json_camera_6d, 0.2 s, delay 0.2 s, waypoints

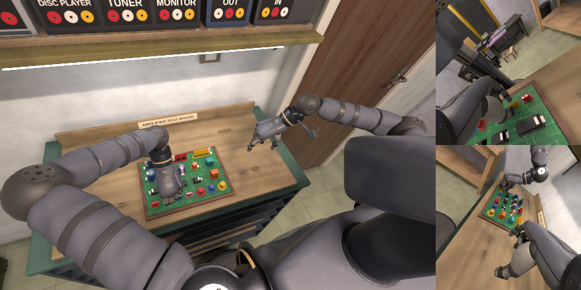R 163 11 781, -11 61 78, -98 7 -19, 55, tips 15 -1 124, 15 94 125, 6 44 74, -10 40 66, -22 40 59. L -174 182 704, -9 64 76, -39 -72 57, 4, tips 15 -33 124, 16 -61 125, 7 -43 70, -10 -40 64, -21 -38 57. Camera 739, 11 -61 -78
{"right": {"position": [0.163, 0.011, 0.781], "rotation": [0.176, 0.787, -0.592, -0.978, 0.074, -0.193], "gripper": 0.055, "thumb": [0.015, -0.001, 0.124], "index": [0.015, 0.094, 0.125], "middle": [0.006, 0.044, 0.074], "ring": [-0.010, 0.040, 0.066], "little": [-0.022, 0.040, 0.059]}, "left": {"position": [-0.174, 0.182, 0.704], "rotation": [-0.916, 0.247, -0.317, -0.392, -0.724, 0.568], "gripper": 0.004, "thumb": [0.015, -0.033, 0.124], "index": [0.016, -0.061, 0.125], "middle": [0.007, -0.043, 0.070], "ring": [-0.010, -0.040, 0.064], "little": [-0.021, -0.038, 0.057]}}

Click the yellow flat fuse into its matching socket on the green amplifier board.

{"right": {"position": [0.163, 0.011, 0.781], "rotation": [0.181, 0.791, -0.585, -0.978, 0.079, -0.195], "gripper": 0.055, "thumb": [0.015, -0.001, 0.124], "index": [0.015, 0.095, 0.125], "middle": [0.007, 0.043, 0.074], "ring": [-0.010, 0.041, 0.065], "little": [-0.022, 0.040, 0.059]}, "left": {"position": [-0.166, 0.187, 0.689], "rotation": [-0.913, 0.254, -0.320, -0.395, -0.747, 0.534], "gripper": 0.004, "thumb": [0.015, -0.034, 0.124], "index": [0.015, -0.060, 0.125], "middle": [0.007, -0.043, 0.072], "ring": [-0.010, -0.040, 0.066], "little": [-0.021, -0.039, 0.058]}}
